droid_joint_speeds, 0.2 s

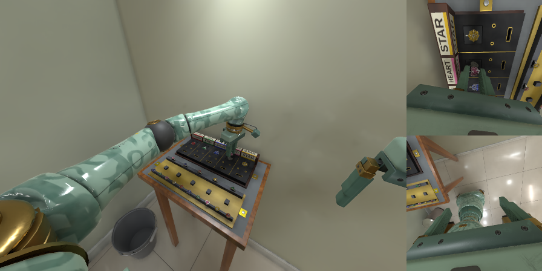R joints 126 39 -89 113 -106 121 -145, 418 -145 214, 0 0 -100, 0 -100 0, 110. L joints 90 23 -71 60 115 -120 -28, 633 193 33, 0 0 -100, -97 25 0, 22. Torso joints 264. Base. Head 32 34. Camera 173 48 435, 70 45 -55, 54 -84 0

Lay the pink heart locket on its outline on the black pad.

[0.00, 0.00, 0.00, 0.00, 0.00, 0.00, 0.00, 0.00, -0.09, -0.01, -0.02, -0.02, -0.12, 0.13, 0.09, 0.89, 0.000, 0.000, 0.000, 0.00, 0.00, 0.00]
